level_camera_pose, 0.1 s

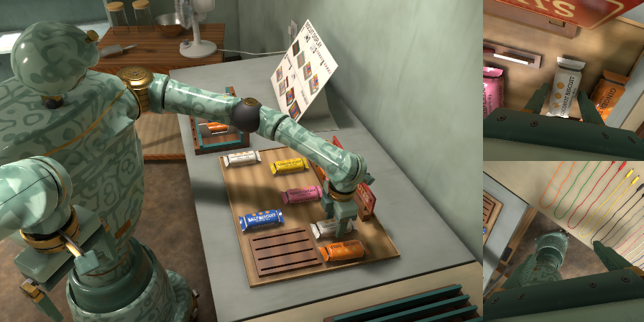R -269 525 313, 0 100 0, -46 0 -89, 110. L 228 804 640, 0 100 0, 22 0 -98, 56. Base. Camera 838, -2 66 75, 100 3 0
R433631328500600500454500411110 L557701410500600500522500402056 B500500500

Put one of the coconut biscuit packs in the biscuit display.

hold
